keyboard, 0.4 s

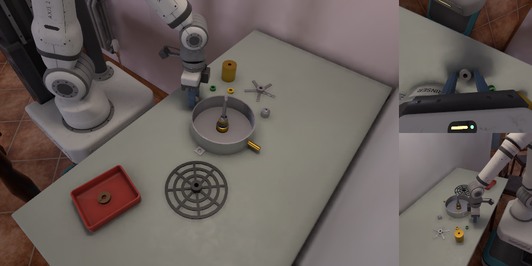R -11 590 606, 0 100 -1, 22 1 98, 40. Camera 604, 1 79 62, 100 -1 0

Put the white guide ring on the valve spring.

> f1 x23
